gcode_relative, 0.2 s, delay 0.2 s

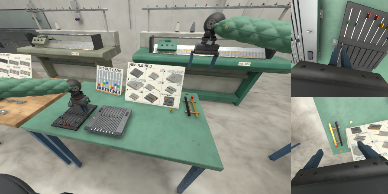R 802 -183 370, 0 0 -100, 0 100 0, 110. L 580 561 62, 0 -1 -100, 0 100 -1, 12. Base. Head 12 37. Camera 146 22 590, 78 16 -60, 20 -98 0

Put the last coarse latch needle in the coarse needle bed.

T1 G91 G1 X0.3 Y-0.6 Z-0.3
T2 G91 G1 X0.8 Y-1.3 Z-0.3
